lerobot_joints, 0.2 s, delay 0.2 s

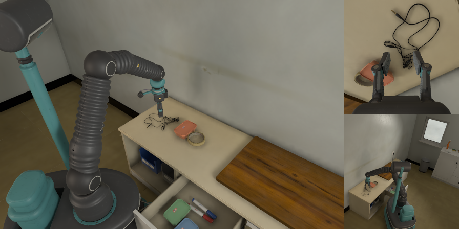R joints -59 24 101 0 55 52, 341 465 490, 0 0 -100, -12 99 0, 49. Torso joints 89. Camera 399 -596 1282, 0 79 -61, 100 -4 -4
{"j1.pos": -58.9, "j2.pos": 24.2, "j3.pos": 101.2, "j4.pos": -0.1, "j5.pos": 54.6, "j6.pos": 52.4, "grip.pos": 52, "t1.pos": 89.0}

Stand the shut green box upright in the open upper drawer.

{"j1.pos": -62.1, "j2.pos": 23.9, "j3.pos": 103.9, "j4.pos": -0.2, "j5.pos": 52.1, "j6.pos": 72.5, "grip.pos": 15, "t1.pos": 89.0}
